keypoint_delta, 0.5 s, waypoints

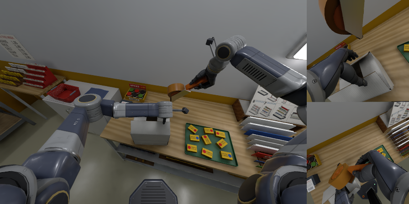R 222 354 460, -61 78 14, 77 53 37, 15, tips 18 33 124, 19 64 125, 5 62 126, -12 50 117, -17 32 81. L 66 549 383, 0 100 1, -4 1 -100, 87, tips 15 4 125, 21 -98 125, 4 -98 125, -12 -99 122, -27 -99 105. Base. Head 0 47. Camera 833, 0 74 67, 100 0 0

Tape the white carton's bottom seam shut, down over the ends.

R470505502511508509489492499t500541477i502477491m500483493r501498499l500500501 L499513500500500522499500478t500489500i500513500m500512500r500512500l500505502 B500500500
